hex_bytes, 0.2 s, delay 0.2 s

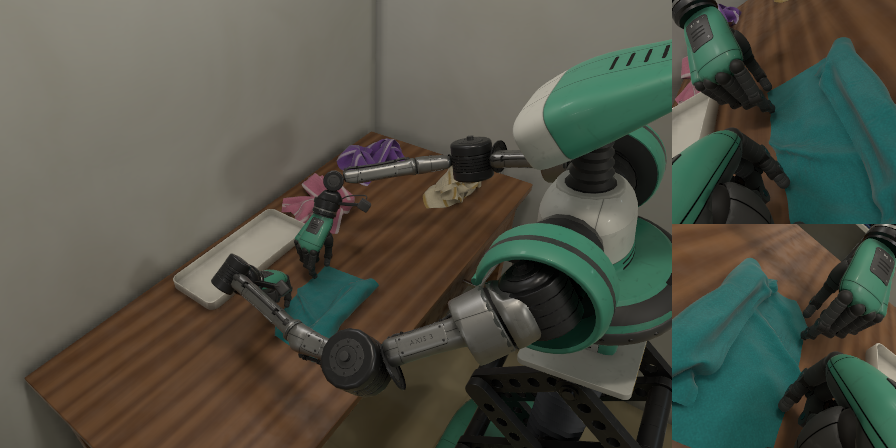R -71 904 962, 5 100 -2, -59 1 -81, 22, tips 15 21 124, 15 72 125, 6 44 74, -10 40 66, -22 39 59. L -159 902 824, 8 100 -5, -41 -1 -91, 20, tips 15 -23 124, 15 -71 125, 6 -43 74, -10 -40 66, -21 -39 60. Base. Camera 1708, -2 62 78, 100 4 0

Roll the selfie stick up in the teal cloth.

800800800800800800C598008008008008008008008008008008008008008008007FD7FD808800800800C8D800800800800800800800800800800800800800800800800800800
